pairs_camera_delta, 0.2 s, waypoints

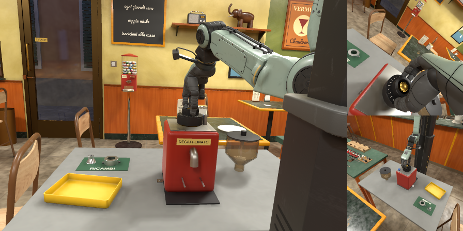R 60 -25 806, -6 98 21, -11 -21 97, 59, tips 19 17 149, 31 95 150, 8 95 150, -13 48 79. Camera 418, 5 -98 -21

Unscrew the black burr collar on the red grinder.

position x=+0 y=+0 z=+0 rotation rx=-1.0 ry=+15.7 rz=+2.9 grip=-1 thumb thumb_x=+0 thumb_y=+0 thumb_z=+0 index index_x=+0 index_y=+0 index_z=+0 middle middle_x=+0 middle_y=+1 middle_z=+0 ring ring_x=+0 ring_y=+0 ring_z=+0
